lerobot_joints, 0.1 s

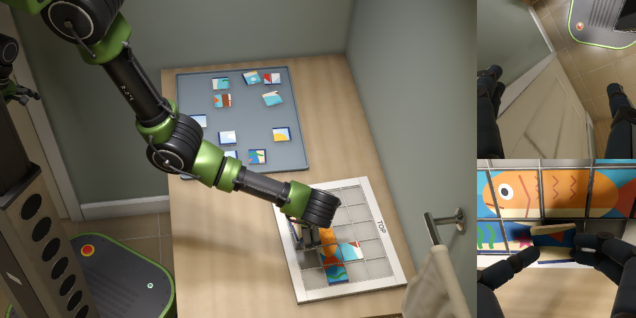R joints 74 15 60 36 -96 56, 260 -610 843, 4 0 -100, -70 -72 -2, 38, tips 0 -27 129, 12 27 131, -12 27 131. L joints 4 -44 123 0 -108 -1, 156 225 915, 21 1 -98, -98 -5 -21, 126, tips 0 75 145, 12 -74 147, -12 -74 147. Torso joints 801. Base. Camera -559 -908 2253, 53 31 -79, 51 -86 0
{"right_j1.pos": 74.4, "right_j2.pos": 15.0, "right_j3.pos": 60.1, "right_j4.pos": 35.7, "right_j5.pos": -96.1, "right_j6.pos": 56.4, "right_grip.pos": 30, "right_thumb_x.pos": 0.0, "right_thumb_y.pos": -27.5, "right_thumb_z.pos": 128.8, "right_index_x.pos": 11.5, "right_index_y.pos": 27.3, "right_index_z.pos": 130.8, "right_middle_x.pos": -11.5, "right_middle_y.pos": 27.4, "right_middle_z.pos": 130.7, "left_j1.pos": 3.5, "left_j2.pos": -43.7, "left_j3.pos": 123.4, "left_j4.pos": -0.3, "left_j5.pos": -107.6, "left_j6.pos": -0.5, "left_grip.pos": 100, "left_thumb_x.pos": 0.0, "left_thumb_y.pos": 75.2, "left_thumb_z.pos": 145.4, "left_index_x.pos": 11.5, "left_index_y.pos": -74.1, "left_index_z.pos": 146.5, "left_middle_x.pos": -11.5, "left_middle_y.pos": -74.1, "left_middle_z.pos": 146.5, "t1.pos": 800.9, "forward.pos": 0.0, "left.pos": 0.0, "turn_left.pos": 0.0}

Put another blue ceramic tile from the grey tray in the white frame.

{"right_j1.pos": 75.2, "right_j2.pos": 16.4, "right_j3.pos": 57.2, "right_j4.pos": 35.7, "right_j5.pos": -93.4, "right_j6.pos": 59.1, "right_grip.pos": 18, "right_thumb_x.pos": 0.0, "right_thumb_y.pos": -21.5, "right_thumb_z.pos": 126.2, "right_index_x.pos": 11.5, "right_index_y.pos": 22.7, "right_index_z.pos": 129.4, "right_middle_x.pos": -11.5, "right_middle_y.pos": 22.8, "right_middle_z.pos": 129.2, "left_j1.pos": 3.7, "left_j2.pos": -43.7, "left_j3.pos": 123.4, "left_j4.pos": -0.4, "left_j5.pos": -107.6, "left_j6.pos": -0.7, "left_grip.pos": 100, "left_thumb_x.pos": 0.0, "left_thumb_y.pos": 75.2, "left_thumb_z.pos": 145.4, "left_index_x.pos": 11.5, "left_index_y.pos": -74.1, "left_index_z.pos": 146.5, "left_middle_x.pos": -11.5, "left_middle_y.pos": -74.1, "left_middle_z.pos": 146.5, "t1.pos": 800.9, "forward.pos": 0.0, "left.pos": 0.0, "turn_left.pos": 0.0}
